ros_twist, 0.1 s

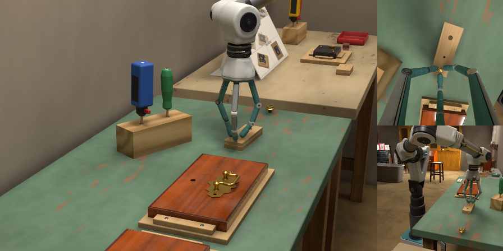R 501 -143 876, 0 0 -100, -96 27 0, 16, tips 0 -13 200, 13 7 200, -12 7 200. Base. Camera -45 1257 1428, 41 -85 -33, -90 -44 1

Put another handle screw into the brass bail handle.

twist: {linear: {x: 0.000, y: 0.000, z: 0.000}, angular: {x: 0.00, y: 0.00, z: 0.00}}
gripper: {position: 0.007}
thumb: {thumb_x: 0.000, thumb_y: 0.024, thumb_z: 0.002}
index: {index_x: -0.027, index_y: -0.014, index_z: -0.003}
middle: {middle_x: 0.021, middle_y: -0.012, middle_z: 0.000}
cmd_vel: {linear: {x: 0.000, y: 0.000}, angular: {z: 0.00}}
